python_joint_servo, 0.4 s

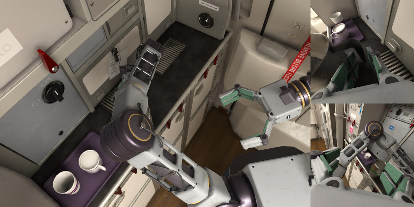R joints 102 7 -47 119 -87 60 31, 188 224 365, -9 92 -37, 100 9 0, 112. L joints -27 140 18 99 103 -110 -36, 468 518 98, -42 65 -64, 84 54 1, 32. Torso joints 437. Camera -32 418 906, 49 -3 -87, -16 -98 -6
right.servo_j([1.778, 0.131, -0.822, 2.075, -1.521, 1.043, 0.534])
right.gripper.move(0.112)
left.servo_j([-0.475, 2.439, 0.309, 1.721, 1.795, -1.922, -0.626])
left.gripper.move(0.032)
torso.move(0.437)

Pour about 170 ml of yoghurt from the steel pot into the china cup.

right.servo_j([1.780, 0.129, -0.823, 2.075, -1.522, 1.043, 0.535])
left.servo_j([-0.477, 2.505, 0.383, 1.674, 1.801, -1.942, -0.721])
left.gripper.move(0.063)
